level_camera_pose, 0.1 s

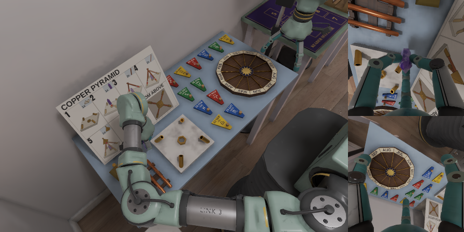R 381 631 664, 0 100 0, -74 0 -67, 142, tips 0 -82 147, 71 41 147, -71 41 147. L -161 784 385, 0 100 0, -100 0 5, 17, tips 0 16 147, 15 -9 146, -14 -8 147. Base. Camera 876, -6 84 53, 100 7 0
R595658416500600500426500433142t500500500i500500500m500500500 L460696346500600500400500505017t500500500i500500500m500500500 B500500500

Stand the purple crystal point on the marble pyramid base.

L473688350500600500401500514002t500487494i484509491m516510491
